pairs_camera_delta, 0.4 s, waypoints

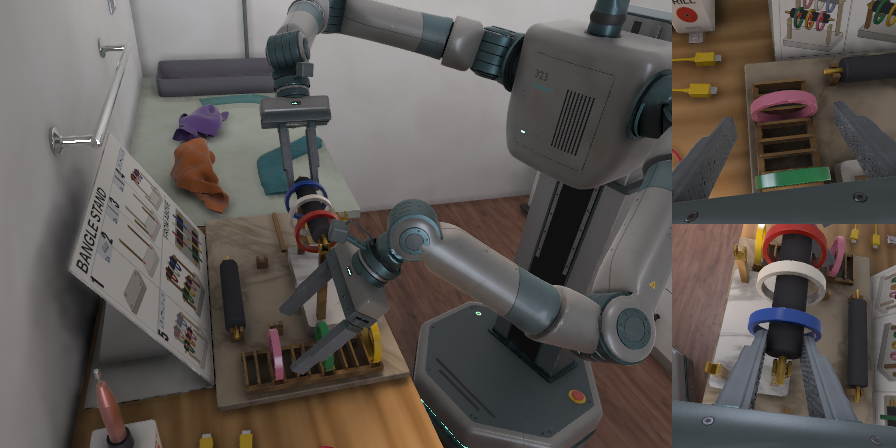R -62 -73 945, 12 99 -4, -97 10 -22, 35. L -65 176 786, -67 65 36, -24 -65 73, 101. Base. Camera 682, 4 -83 -56

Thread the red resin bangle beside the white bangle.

R: position x=-1 y=+12 z=+8 rotation rx=-0.3 ry=+0.0 rz=+0.0 grip=-34 | L: position x=+0 y=+0 z=+0 | base forward=+0 left=+0 turn_left=+0.0
